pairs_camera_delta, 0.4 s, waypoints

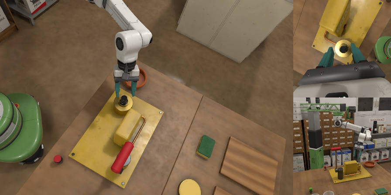R -90 -20 846, -10 79 60, -97 5 -23, 55. Camera 897, 18 -46 -87

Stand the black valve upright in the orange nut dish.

position x=-1 y=+4 z=+7 rotation rx=+0.1 ry=+0.2 rz=+0.2 grip=-3
